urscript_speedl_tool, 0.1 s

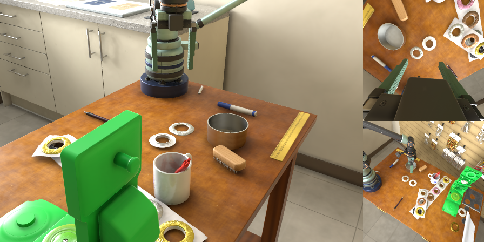R -15 304 843, 0 100 0, -98 0 -21, 80. Camera 520, 1 48 87, 100 -2 0

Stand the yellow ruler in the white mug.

speedl(in_tool([0.009, -0.041, 0.019, 0.00, 0.00, 0.08]), a=5)
rq_move(102)
